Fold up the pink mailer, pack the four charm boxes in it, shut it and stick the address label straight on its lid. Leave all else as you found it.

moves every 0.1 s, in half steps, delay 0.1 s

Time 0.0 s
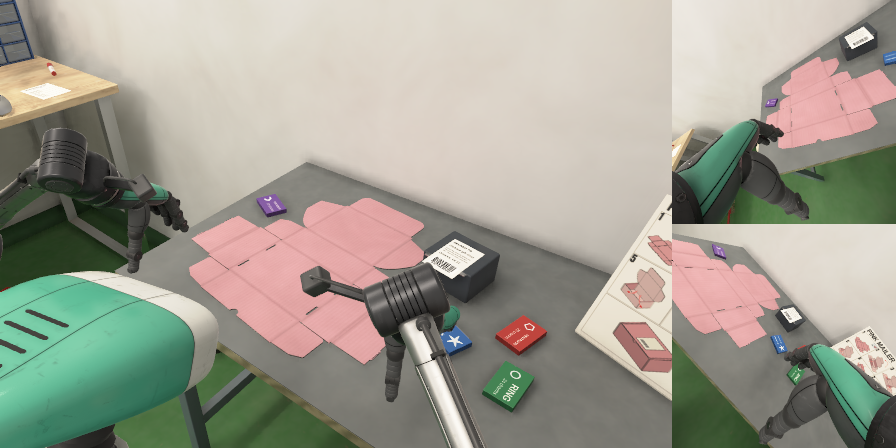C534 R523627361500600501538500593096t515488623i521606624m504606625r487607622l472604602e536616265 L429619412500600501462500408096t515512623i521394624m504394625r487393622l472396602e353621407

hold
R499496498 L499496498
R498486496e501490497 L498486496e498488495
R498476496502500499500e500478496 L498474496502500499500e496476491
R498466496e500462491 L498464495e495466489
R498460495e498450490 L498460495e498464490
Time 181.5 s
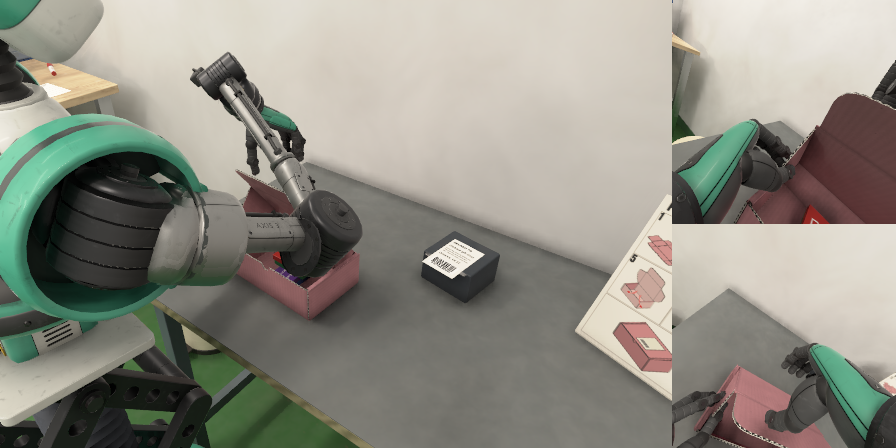C534 R466615476498600496569504572066t515507624i521588625m504587625r488588622l473586610e495601393 L452649479586534538532521408002t516463624i522444627m505449625r487453621l472451609e337627451

R470522479e517486492
R480524475501500499500t500498500e520488489 Lt501487496m500502499
R484524480503500497500t500496500e519486491
R484530482503500497500t500494500e516486491
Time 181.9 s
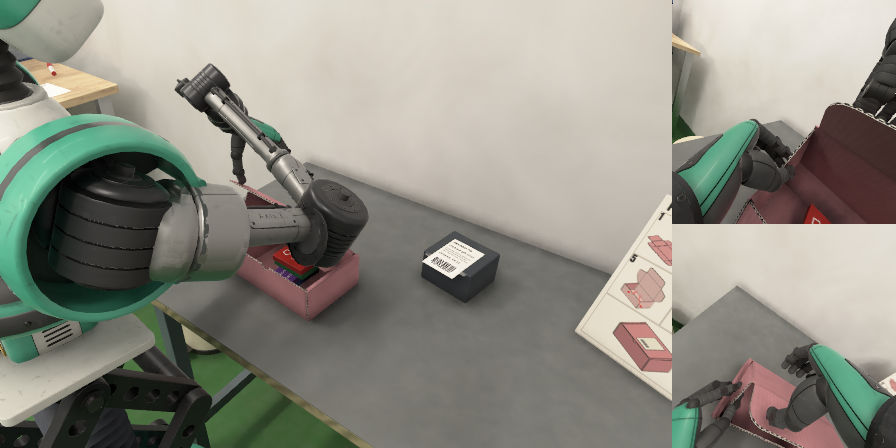C534 R460620472498600497569503572062t515511624i521588625m504587625r488588622l473586610e498596393 L452650478586535538532521408002t515464625i522445627m504450624r487453621l472451609e337628451

R486534485503500497500t500493500e513490491
R490540490t500492500e507502490
R496540496
R500540500t500492500
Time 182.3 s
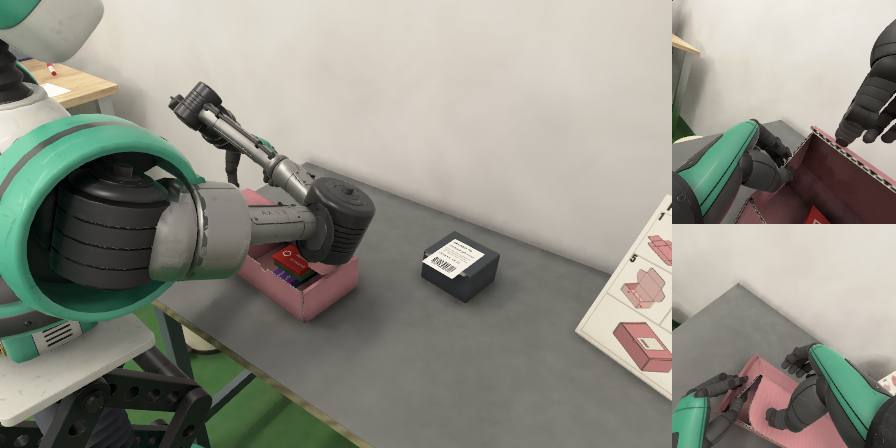C534 R458626470499600499569502572064t515508624i521588625m504587625r488588622l473586610e499595391 L452650478586535538532521408002t515465625i522447626m505450624r487453621l472451609e337627451

R504540504499498501500
R510540507496500504500t500494500
R514538512493500507500
R515534513490500510500t500499501
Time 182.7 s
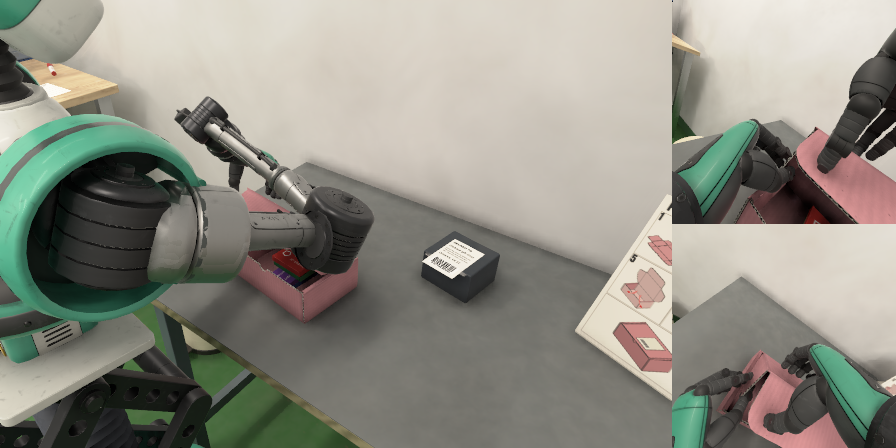C534 R459633471496600495569506572072t515501624i521588625m504587625r488588622l473586610e499598390 L452650479586535538532521408001t515465625i522447626m505450624r487453621l472451609e337627451

R514530512490500510500t500502501
R512524510493500507500t500504501
R510518507496500504500t499506500 Lt503485496
R507510505t499506500
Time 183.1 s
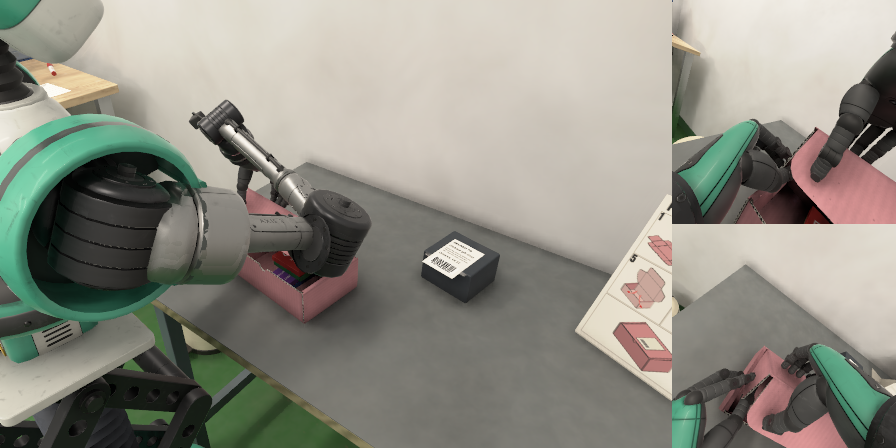C534 R461638473490599489568514572073t516500625i521588625m504587625r488588622l473586610e498599390 L452650479586535538532521408001t515465625i522447626m505450624r487453621l472451609e337627451

Rt499507500
Rt499508501i500495500m500498500r500496500l499500499
Ri500494501r500493500l499497499
Rm500497500
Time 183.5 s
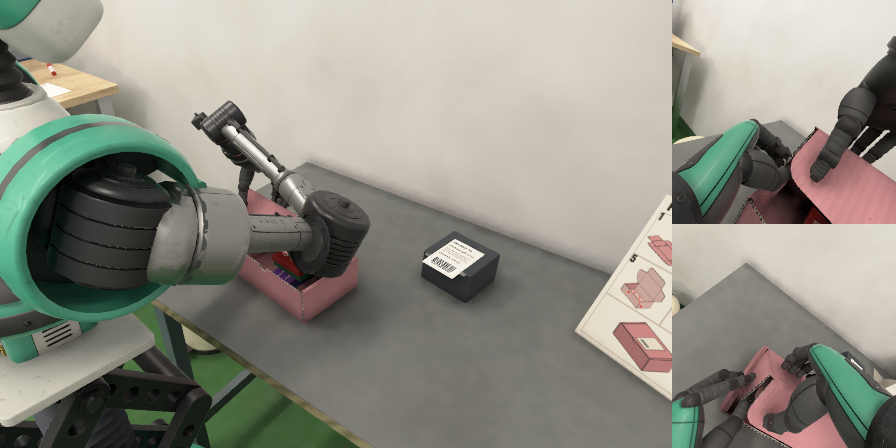C534 R461638473490599489568515572070t516502624i521587625m504587625r488586622l473584611e498599390 L452650479586535538532521408001t517464625i522447626m505450624r487453621l472451609e337628451

Ri500496500
Ri500497500r500499500
Lt501490497i498509497
R500504500504500496500 Lt500497499i499503499
R500504500509500492500 L500500503t500501500i500499500m500499500r500499500l500499500
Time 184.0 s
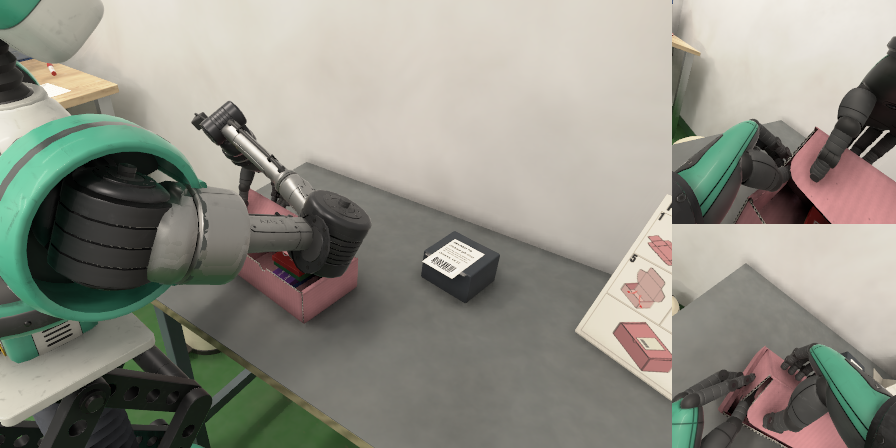C534 R461638474490599489568515572069t516502625i521585625m504586625r488582622l472583609e498599390 L452650479586535538532521408001t517464625i522447627m505450624r487453621l472451609e337628451

R501504499510500490500 L497500503499502501500t500501500i501498500m500498500r500498500l500498500
R503504500512500489500t500506500 L496500501496502504500t500501499i501496500m500497500r500497500l500497500
R504508502513500488500 L492504497493502507500t500501499i501496500m500497500r500497500l500497500
R503510500515500484500i500498500 L486508491490502510500t500503500i500492500m500492501r500492500l500494500
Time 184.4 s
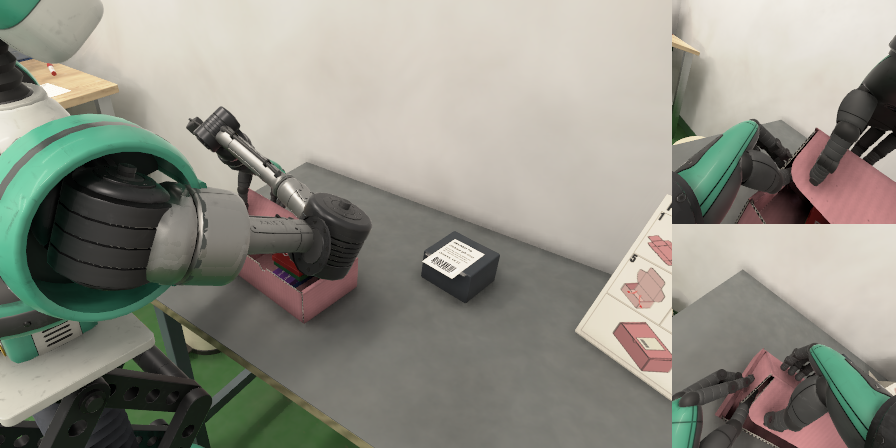C534 R461638474496600496569506572065t515504625i521584626m504584625r488581622l472583609e498600389 L451650479585537537531520407006t517469625i522447626m505449624r487451621l472449609e337627451

R501512499515500484500m500501500 L481512488488500511500t499509499i501480499m500487501r500484501l500483500
R499514499516498485500e505502493 L475512491485500514500t498510499i499484498m500487501r500487500l500485500e481484509
R499514499516498485500 L470510500485500514500t499504500i499491499r500490500
R501510499512500489500 L479504506t499499500i499499500m500496500r500494500l501495500
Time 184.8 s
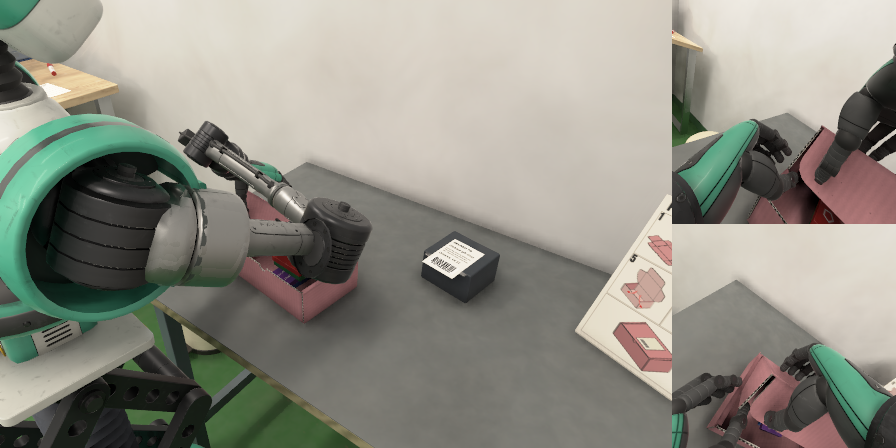C534 R461640474506600505569492572063t516505625i521582626m504585625r488581622l472583609e499600388 L447652477582546533530515406027t516476624i522432626m505436625r487437621l472435609e334625452

Rt500507500i500497500m500496500r500497500l500497500 Li500501500
L499500501i500501500l500498500
Rt500507500i500496500r500496500l500497500 Lt500499500i500501500
R500500500500500500500t500507500i500495500m500497500r500497500l500497500
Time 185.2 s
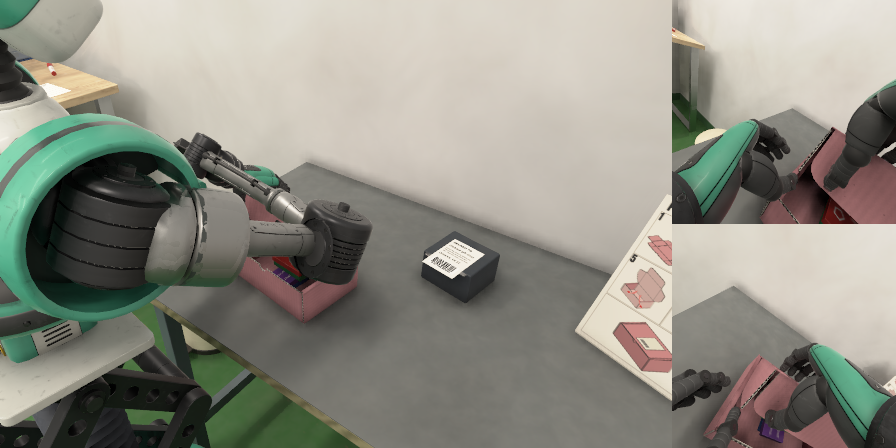C534 R461641474510599510568486572060t515507625i521581626m504582625r488579622l472581609e499601388 L444653478581550531529512405029t515475624i521431625m504432625r487431621l473430609e331623454

Rt500507500r500497500
R500500500t500507500i500495499r500499500l500498500
Rt500507500m500498500
Rt500508500r500499499l500499500
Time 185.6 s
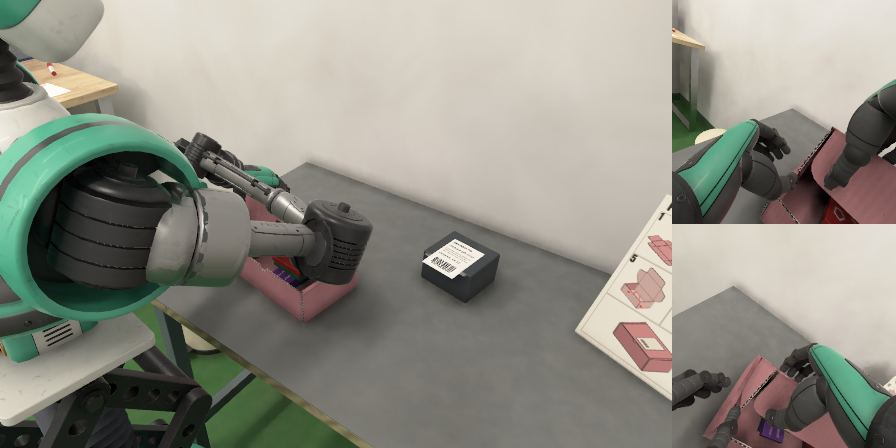C534 R461641474510599510568486572058t515508625i521580625m504581625r488578622l472578609e499601388 L445653478581550532529512405028t515475624i521432625m504432625r487431621l472430609e331623454

R500500500501500499500i500495500m500498500 L497500500499500501500
R499502499504500496500 L490500504497500503500
R500506497507498493500 L475500515494500505500
R499514496507498493500 L459498535490500510500
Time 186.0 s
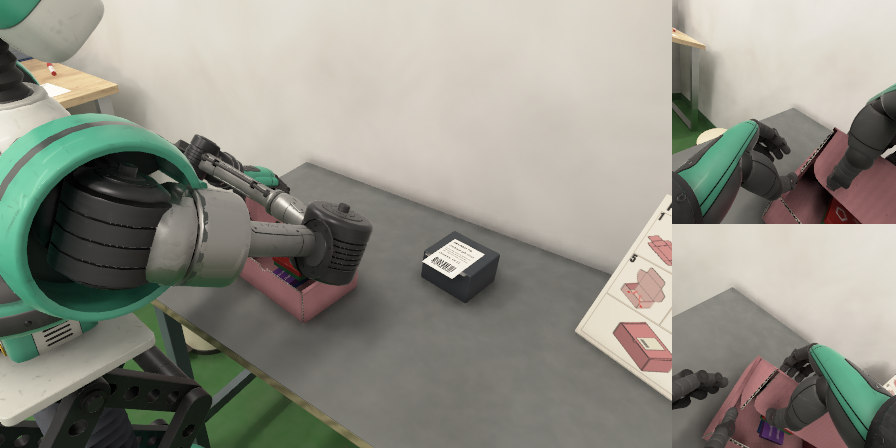C534 R461641474512599512568483572056t515510625i521580626m504581625r488578621l472577609e499601388 L443653478580551531529511405028t515475624i521432625m504432625r487431621l472430609e331622454

R495520494509500492500i500494499m500497499l500499500 L454492545488504514500
R492524491513500488500t500506499i500493499m500496499l500498500 L469488537495514518500
R490526490516500485500 L486488524502522523500
R491530487519500482500 L496488520506526524500
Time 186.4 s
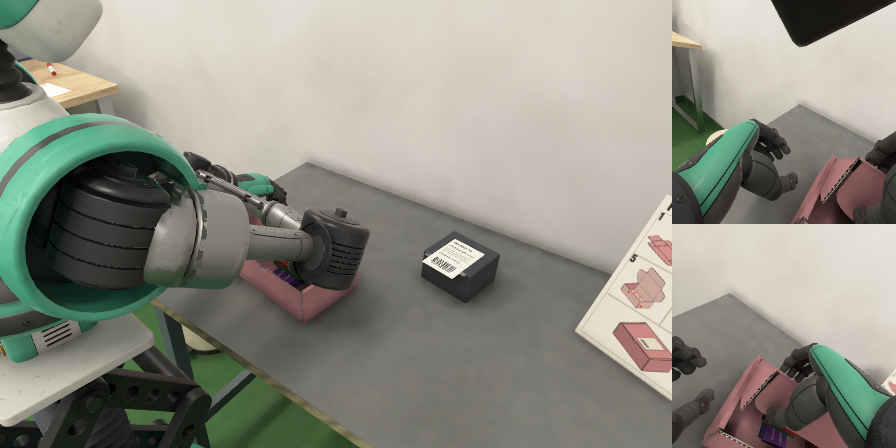C534 R460645473520595522565470570053t515511624i521578625m504579624r488577621l472575609e498603386 L436652485575562522520510403028t515475624i521432625m504432625r487431621l472430609e323609463

R489532485521500481500e489512502 L498488518508528526500
R489532488519500479500 L496488520508528526500
R490528490519500479500 L496486520506528524500
R489524488519500482500 L498486518506528524500
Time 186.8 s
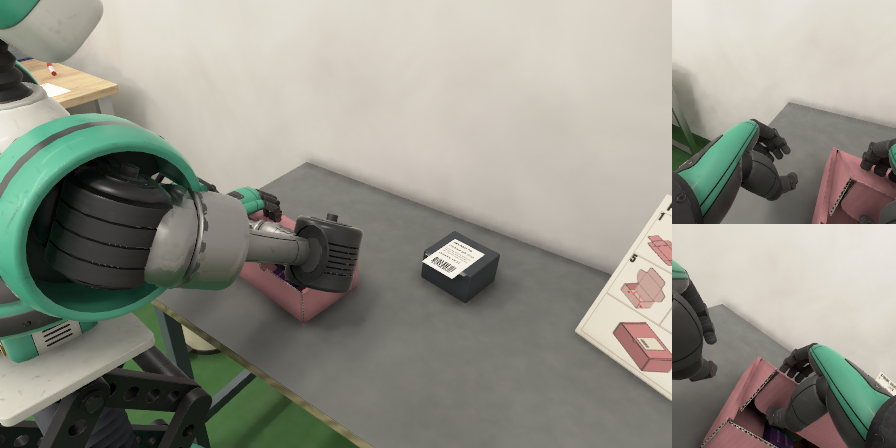C534 R458650471534587535560452564052t516511624i521578625m504578625r488577621l472575609e496606387 L435650489566574512499517401028t515475624i521432625m504432625r487431621l472430609e321599470

R490518490516500485500 L498488515506524521500
R493510493509500492500 L497494508504514513500
hold
hold
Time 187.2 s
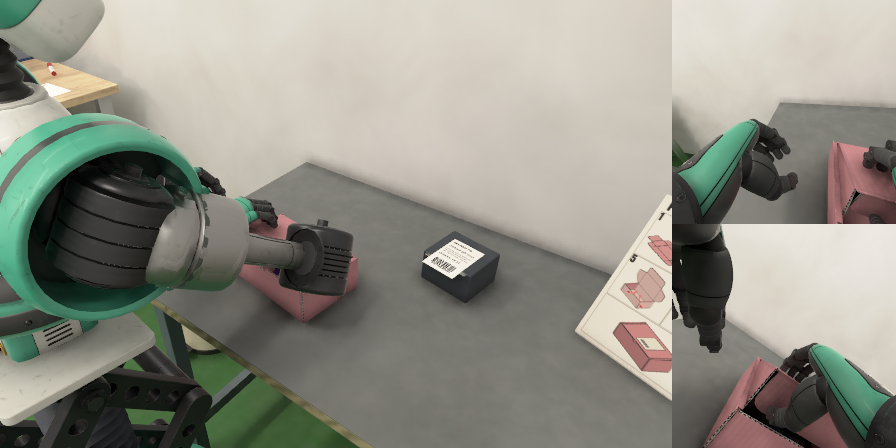C534 R458652470539582541556443560052t516512624i521579625m504579625r488577621l472575609e494608387 L434649491559580507486519403028t515475624i521432625m504432625r487431621l472430609e321593473

L500498500
hold
Rt500504500i500495500
R499498499491500508500t500502500i500498500m500499500 L500496506501508507500
R497496497479500519500t500499500i500501500m500501500 L500492511505520517500
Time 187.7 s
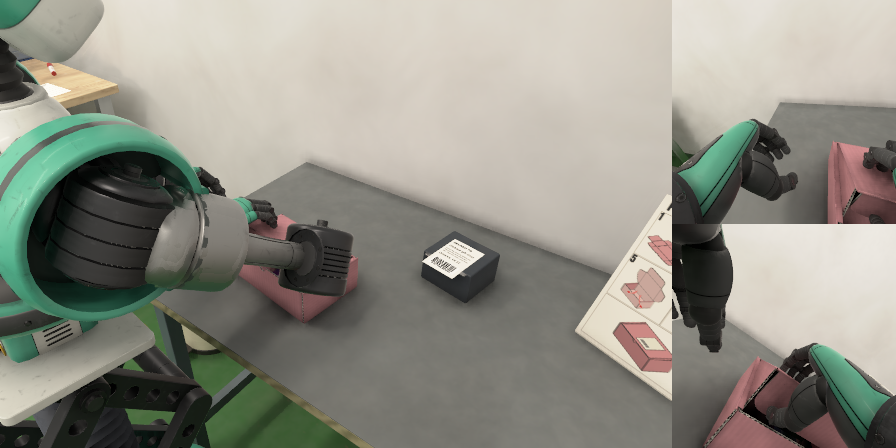C534 R457652470539582541556443560052t516512624i521579625m504579625r488577621l472575609e494608387 L434649491559580507486519403028t515475624i521432625m504432625r487431621l472430609e320593473

R495498494475500523500m500501500r500501500l500501500 L498488518506526524500
R492502491477500522500t500499500i500501500m500501500r500502500l500503500e510494496 L497490517508528526500
R490504490478500520500m500501500r500502500l500504500 L497488517506528524500
R489504488478500520500t500498500i500502500m500501500r500505500l500506500 L498488515506528524500
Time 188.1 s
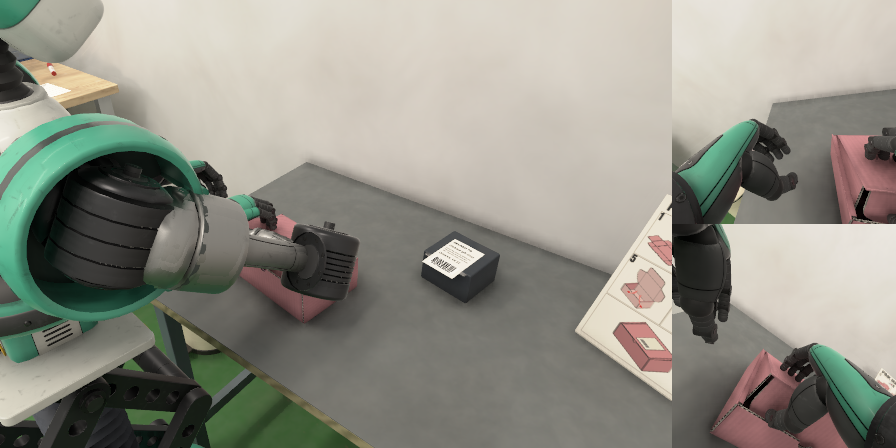C534 R456652468528592529563460567062t515507624i521584625m504584625r488579621l472576609e495607386 L433647493548588502468519407028t515475624i521432625m504432625r487431621l472430609e320586476

R488508487479500519500i500504500m500503500r500508500l500511500 L498486518506528524500
R488510487482500516500t500498500l501508500 L498488515506528524500
R488514487487500512500i499501500m501499500 L498488515506528524500
R488516487493500507500m501497500 L498488515508528526500
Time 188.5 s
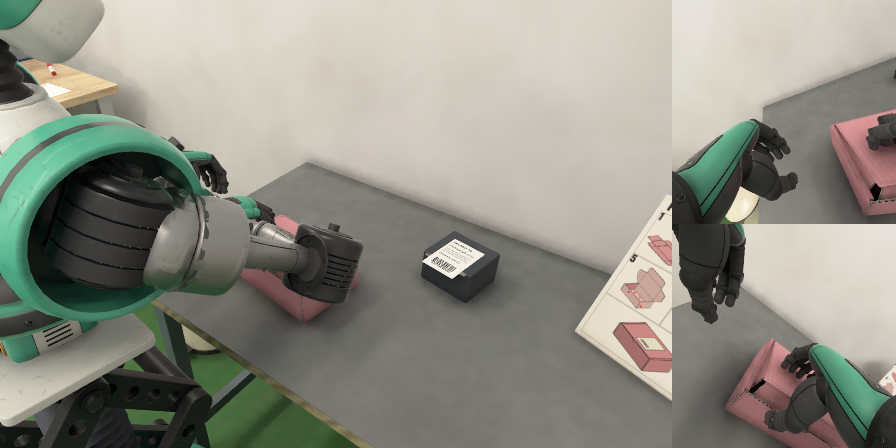C534 R453654465514598515567479571069t515506624i521589625m503591625r488587621l472588609e496608385 L432645497530595497446514417028t515475624i521432625m504432625r487431621l472430609e321582478

R490518490t500501500m501495500l500501500 L499488517508528526500
R495518491499500501500i500499500 L499488517508528523500
R497520494m500494499 L499490514506526521500
R499520496m500494499l500501500 L500492511505524520500
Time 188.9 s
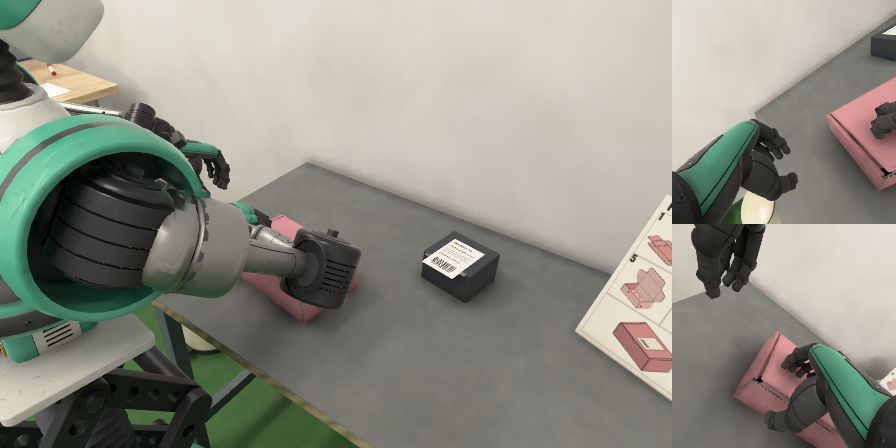C534 R451657463512598513567482572068t515506624i521588625m504590625r488588621l472589609e495610384 L431643500512599498429507430028t515475624i521432625m504432625r487431621l472430609e324583480

R499516499m500495500 L500492508505520517500
R499510499 L500494508504514513500
R499510499i501499500m500496501 L500496506501508507500
Re501496501 L498500504500504503500
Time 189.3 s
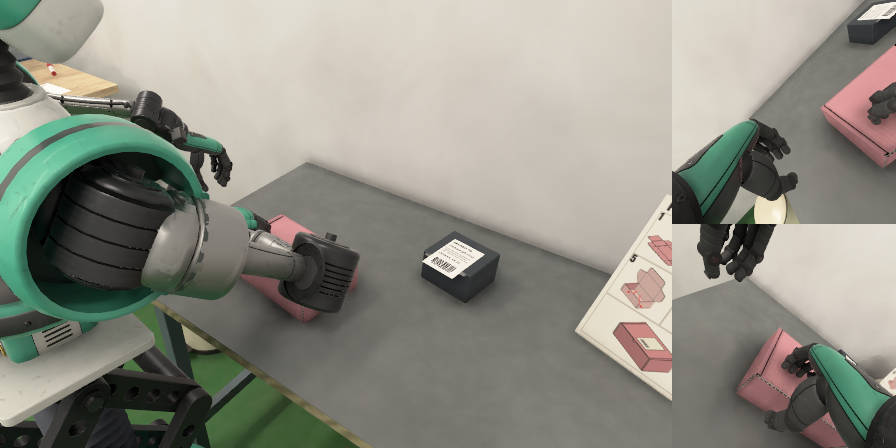C534 R451659463513598513567482572067t515506624i521588625m504588624r488588621l472590609e495610384 L431642502502600500421501439028t515475624i521432625m504432625r487431621l472430609e326584481

L499500501
L500500500
Rm500496501
R500498500t500506500i500494500m500494501r500495500l500497500 L500500500500504500500
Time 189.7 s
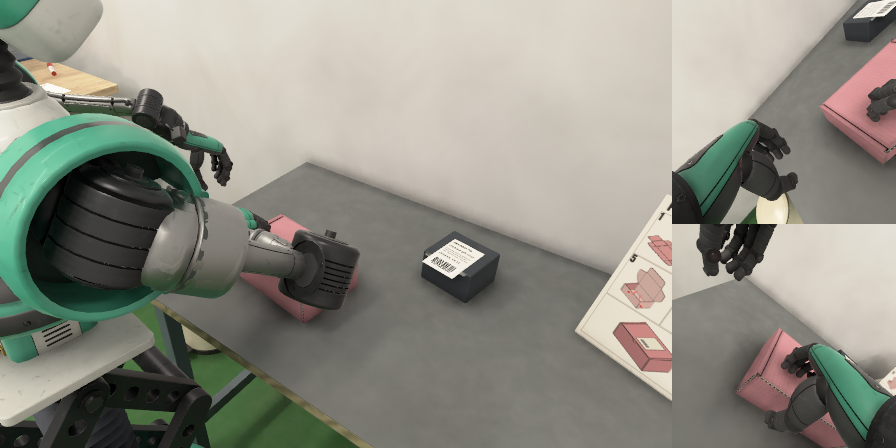C534 R451659463513598514567481572066t515506624i521588625m504588624r488588621l472590609e495610384 L430642502500600500420500440028t515475624i521432625m504432625r487431621l472430609e326584481

R500470500i500489500m500489501r500489500l500491500 L497498500500512500500
R507436499499500501500t500506500i500494500r500495500l500490500 L494496497500522500500
R523408495504502499500t500505500i500495500m500495500r500495500l500496500e527468500 L495494494500530500500
R543410487509502492500t499504500m500498500r500497500l500498500e540462487 L493494490500536500500
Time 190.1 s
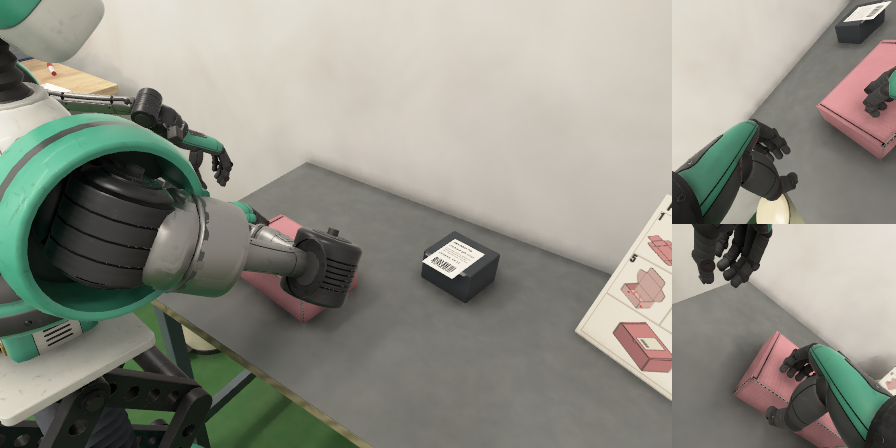C534 R451653463512598513567482572052t516512624i521579625m504578626r488580621l473581609e496608384 L430642502500600500415500447028t515475624i521432625m504432625r487431621l472430609e325582481

R572438477515502486500t499504500e551464461 L492494491500538500500
R595470470518502481500t500505500i500497500m500498500e558470436 L493494493501538499500
R607494466519502479500t500500501i500499500m500499500e555474419 L493494493500536500500
R609504464521502478500t500500501m500501500e549476411 L493494493500536500500
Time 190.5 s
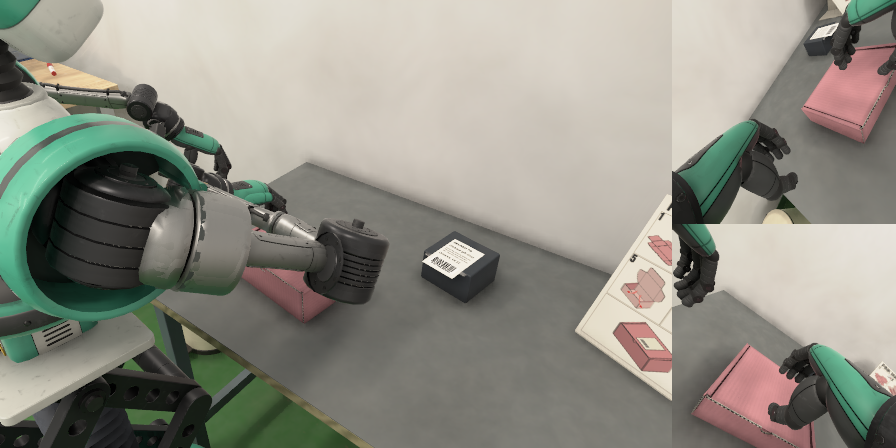C534 R465640459521595521566470569044t515517624i521576625m504576625r488577621l473579609e506601377 L428641500500600500404500471028t515475624i521432625m504432625r487431621l472430609e323578480

R609510464521502478500m500501500e540476408 L493492493500538500500
R607512466521502478500t500501500e532476411 L492494494499538499500
R607512466522502480500e526476413 L492494491499538499500
R609510464522502480500e517478416 L493494493500536500500
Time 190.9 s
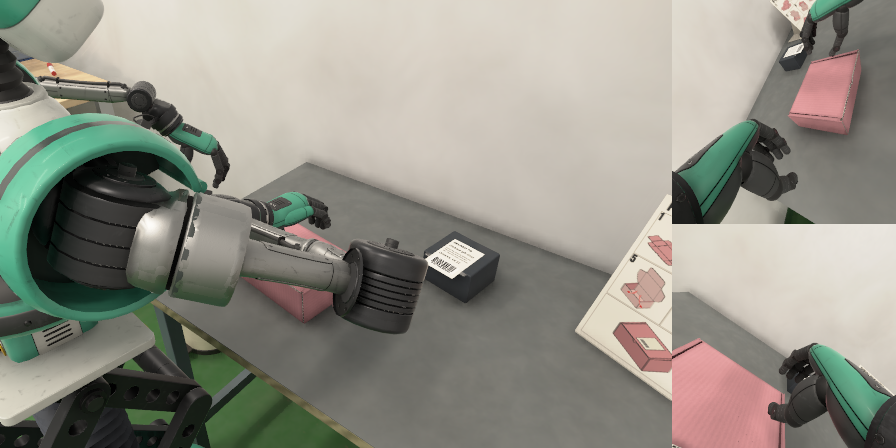C534 R487641453535587534561451562044t515517625i521576625m504577625r488577621l472579609e514596359 L427639499500600500400500496028t515475624i521432625m504432625r487431621l472430609e323577480

R609512464519502479500e511482421 L495494494500532500500
R609512464519502479500e504482431 L496494496500528500500
R607514466521502478500e502486441 L495498494500522500500
R605510466522502480500e498488450 L496498496500516500500
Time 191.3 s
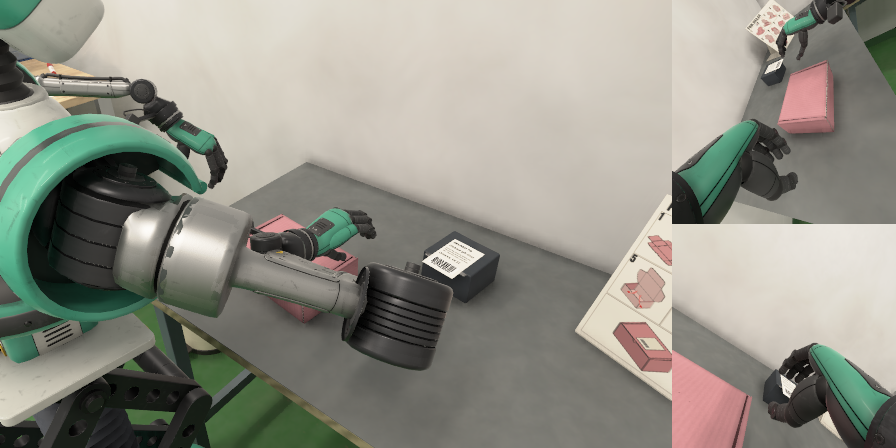C534 R510643446547575545553434553044t515518625i521576625m504577625r488577621l472579609e517592343 L426638497500600500402500519028t515475624i521432625m504432625r487431621l472430609e323578481

R600512467521502481500e497494462 L497500497500508500500
R595510470519502482500e497496473 L500498500
R580512475515502484500
R562506481512502489500
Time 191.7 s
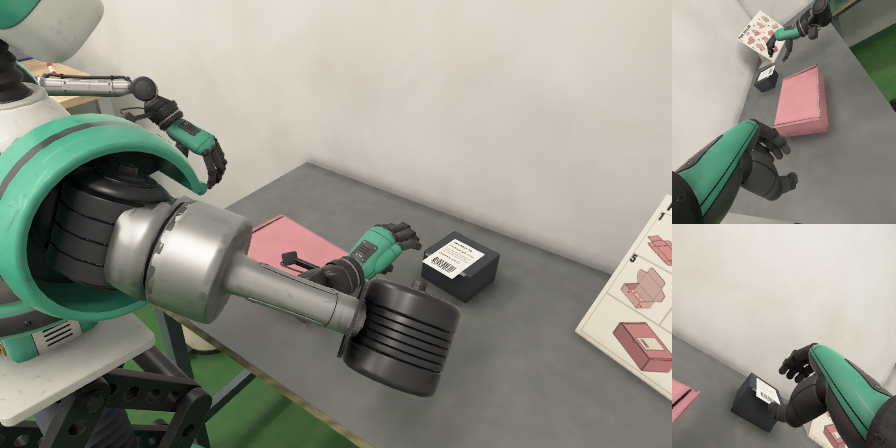C534 R533645439559559555543419541044t515518625i521576625m504577625r488577621l472579609e516590334 L425638497500600500404500526028t515475624i521432625m504432625r487431621l472430609e324579481

R533502491507502493500
hold
hold
hold
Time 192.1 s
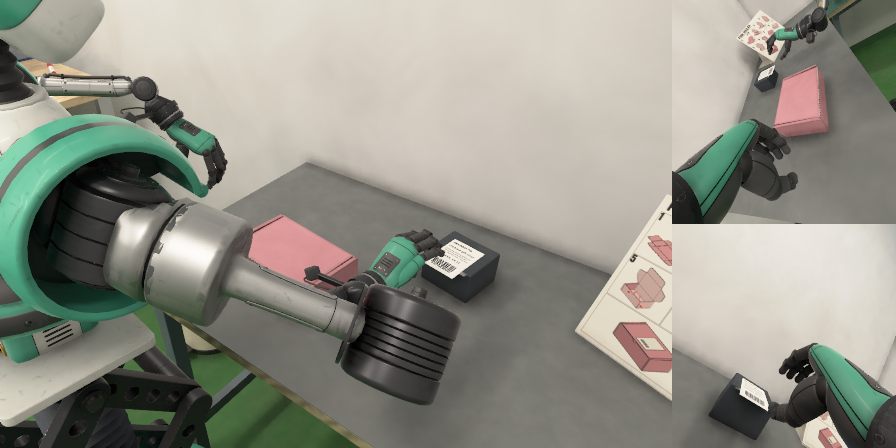C534 R539645438562554557540416537044t515518625i521576625m504577625r488577621l472579609e516591333 L426638497500600500404500526028t515475624i521432625m504432625r487431621l472430609e324579481

hold
R510518507t500506500i500496500m500495500r500496500l500496500
R519538515i500495500
R529556525t500506500i500495500m500495500r500496500l500496500
